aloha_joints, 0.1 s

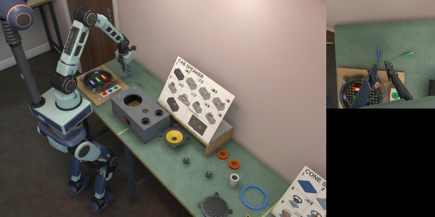R joints 0 33 -4 112 20 28 -22, 523 7 82, 15 11 -98, 3 -99 -11, 27. Torso joints 368. Base. Camera -745 -1190 1532, 56 40 -72, 58 -81 1
[0.000, 0.576, -0.067, 1.962, 0.347, 0.483, -0.376, 0.20, 0.368, 0.000, 0.000, 0.000]

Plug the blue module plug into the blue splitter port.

[0.087, 0.568, 0.046, 2.030, 0.387, 0.272, -0.513, 0.20, 0.368, 0.000, 0.000, 0.000]
